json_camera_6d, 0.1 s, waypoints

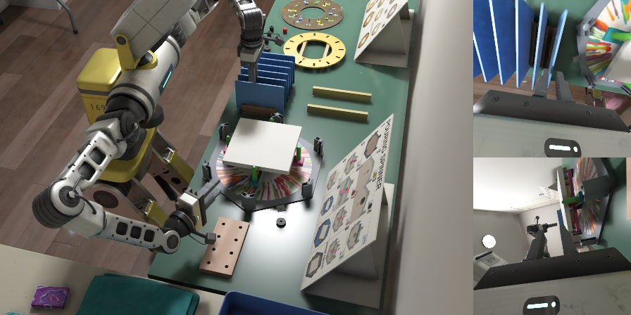R -56 78 1472, 57 -60 56, 5 71 70, 30. L 54 -263 1792, 5 71 70, -28 68 -67, 15. Base. Camera 1227, -5 -71 -70
{"right": {"position": [-0.056, 0.078, 1.472], "rotation": [0.819, 0.374, -0.435, 0.049, 0.710, 0.702], "gripper": 0.030}, "left": {"position": [0.054, -0.263, 1.792], "rotation": [0.958, 0.166, -0.236, -0.284, 0.683, -0.673], "gripper": 0.015}, "base": [0.000, 0.000, 0.000]}

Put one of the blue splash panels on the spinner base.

{"right": {"position": [-0.056, 0.079, 1.473], "rotation": [0.819, 0.373, -0.436, 0.053, 0.708, 0.704], "gripper": 0.030}, "left": {"position": [0.054, -0.263, 1.792], "rotation": [0.960, 0.160, -0.229, -0.275, 0.689, -0.671], "gripper": 0.015}, "base": [0.000, 0.000, 0.000]}
